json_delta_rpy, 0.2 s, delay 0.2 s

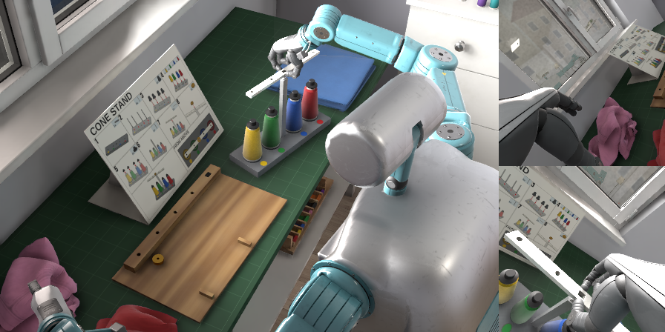R 619 -439 975, 1 2 -100, 99 -11 1, 7, tips 18 31 107, 18 61 108, 6 45 63. L 515 459 996, 34 -14 -93, -88 31 -36, 96, tips 15 12 123, 21 -106 124, 4 -106 125. Base. Camera -173 812 2034, 43 -59 -69, -81 -59 0

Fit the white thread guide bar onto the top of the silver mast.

{"right": {"position": {"x": 0.8, "y": -0.5, "z": -6.4}, "grip": 0.00}}
